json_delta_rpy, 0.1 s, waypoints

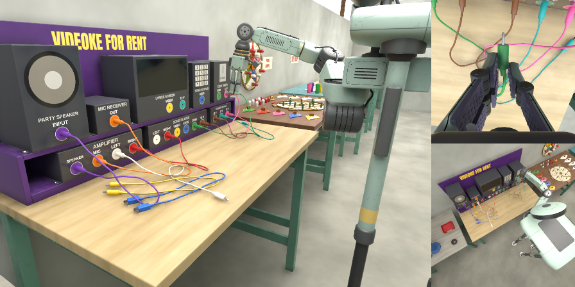R 703 -193 201, 14 3 -99, 13 -99 -1, 13. Base. Camera 102 976 369, 49 -82 -31, -86 -52 1

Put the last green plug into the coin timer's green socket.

{"arm": {"position": {"x": 29.4, "y": -34.8, "z": -14.3}, "rotation": {"roll": -0.6, "pitch": -0.2, "yaw": -7.1}, "grip": 0.00}, "base": {"forward": 0.2, "left": -0.7, "turn_left": 0.0}}
